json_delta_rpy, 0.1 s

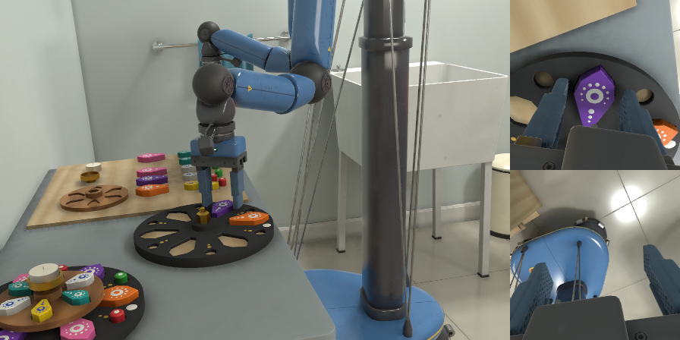R 362 -318 879, 0 0 -100, -17 -99 0, 94. L 321 505 837, 0 0 -100, -93 36 0, 54. Base. Camera 267 1516 1207, -1 -95 -30, -100 3 -6

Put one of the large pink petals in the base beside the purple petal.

{"left": {"position": {"x": 3.9, "y": -5.5, "z": 11.3}, "rotation": {"roll": 0.0, "pitch": 0.0, "yaw": 2.0}}}
